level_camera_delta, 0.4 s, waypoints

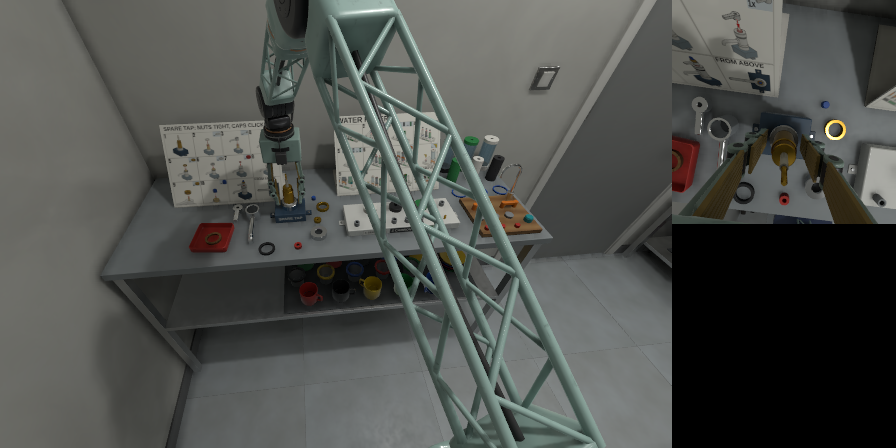R -169 652 823, 0 100 0, 99 0 10, 65. Camera 737, 0 69 72, 100 0 0

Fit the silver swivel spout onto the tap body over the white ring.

R500445500
